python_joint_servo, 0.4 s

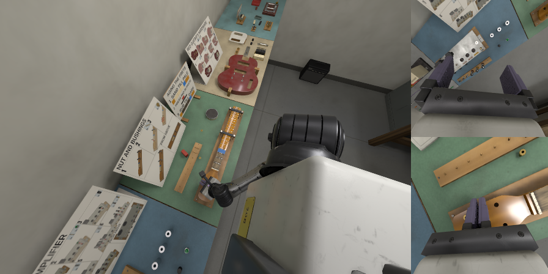R joints -24 22 -44 114 -40 -68 -106, 225 -139 74, 59 -16 -79, -27 -96 0, 3. L joints 38 113 -31 144 -74 63 -9, 293 376 534, 25 -16 -95, -74 -67 -8, 94. Torso joints 693. Base. Head -69 66. Camera 182 -56 889, 15 -39 -91, -93 -36 0
right.servo_j([-0.423, 0.377, -0.776, 1.989, -0.690, -1.186, -1.847])
right.gripper.move(0.003)
left.servo_j([0.657, 1.975, -0.538, 2.510, -1.292, 1.103, -0.150])
left.gripper.move(0.094)
torso.move(0.693)
base.move(0.000, 0.000, 0.000)
head.move(-1.199, 1.144)

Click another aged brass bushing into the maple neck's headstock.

right.servo_j([-0.426, 0.405, -0.635, 2.069, -0.632, -1.295, -1.798])
right.gripper.move(0.030)
left.servo_j([0.657, 1.975, -0.538, 2.510, -1.293, 1.102, -0.150])
head.move(-1.197, 1.144)
